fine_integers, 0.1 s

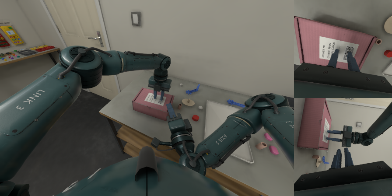R 384 -96 173, 99 10 0, -4 33 94, 11. L 533 -68 96, -1 -1 -100, -39 -92 1, 28. Base. Head 0 43. Camera 112 0 484, 73 0 -68, 0 -100 0
38379,-9628,17295,8906,14095,10312,1100,53335,-6776,9635,30704,-6257,-83,2800,0,0,0,-7,7514

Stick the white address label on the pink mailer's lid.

38392,-9576,17306,8903,14100,10309,1100,53336,-6873,8435,30682,-6257,-85,2800,0,3,0,15,7510
